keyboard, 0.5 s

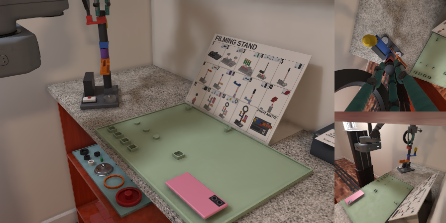R -253 150 1210, -2 100 0, 99 2 16, 30. Camera 1386, 0 43 90, 100 1 0

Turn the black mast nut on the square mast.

> d1 r25 x7
